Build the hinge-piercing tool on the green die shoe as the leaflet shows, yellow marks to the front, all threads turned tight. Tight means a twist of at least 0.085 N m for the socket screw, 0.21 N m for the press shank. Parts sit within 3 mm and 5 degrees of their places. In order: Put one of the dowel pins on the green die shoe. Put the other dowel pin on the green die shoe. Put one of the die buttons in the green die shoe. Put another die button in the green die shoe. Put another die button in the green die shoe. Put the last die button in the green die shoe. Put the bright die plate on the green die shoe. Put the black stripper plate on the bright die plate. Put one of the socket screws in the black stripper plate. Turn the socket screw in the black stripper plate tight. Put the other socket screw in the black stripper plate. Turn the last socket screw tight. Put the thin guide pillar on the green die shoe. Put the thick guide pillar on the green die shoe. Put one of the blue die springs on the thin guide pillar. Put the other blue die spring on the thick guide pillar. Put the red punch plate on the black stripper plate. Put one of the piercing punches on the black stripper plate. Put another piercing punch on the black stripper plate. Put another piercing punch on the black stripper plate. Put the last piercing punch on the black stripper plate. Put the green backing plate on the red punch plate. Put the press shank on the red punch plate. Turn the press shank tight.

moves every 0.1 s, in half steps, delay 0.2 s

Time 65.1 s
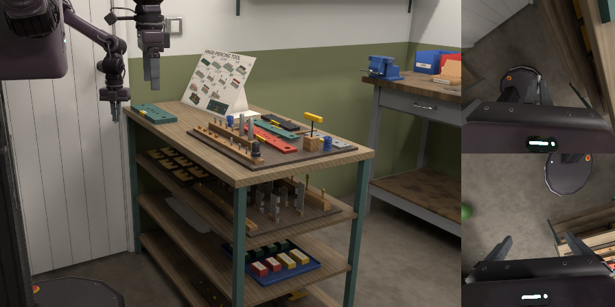C519 R450558534500600500471500596110e390474491 L388624708500600500600500502007e325520730

L499480541502478500500
L500486525500486500500
L498492511
hold
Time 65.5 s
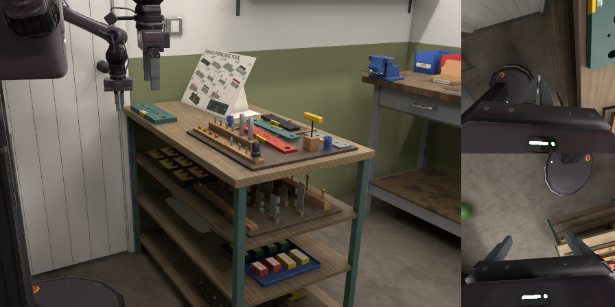C519 R450558534500600500471500596110e390474491 L388619720500600500597500523007e322518729

hold
L500500498
hold
B505498500
B513495500
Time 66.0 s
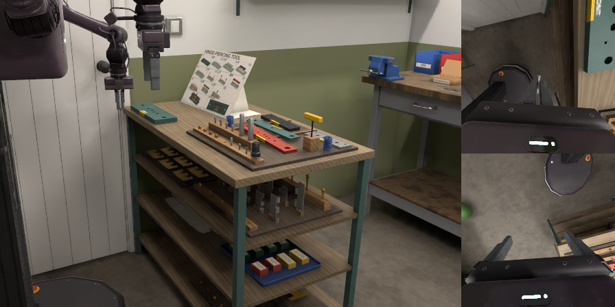C519 R450558534500600500471500596110e390474491 L388619721500600500597500524007e322518729

B522492499
B530489499
B538486498
B544484498
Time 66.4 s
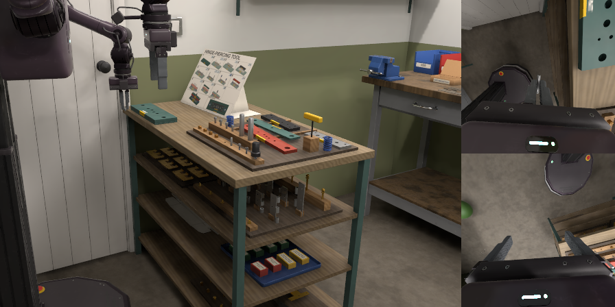C519 R461557533500600500472500596110e400474490 L399619720500600500597500524007e331518729

B548483498
B551481499
B552481498
B552481498
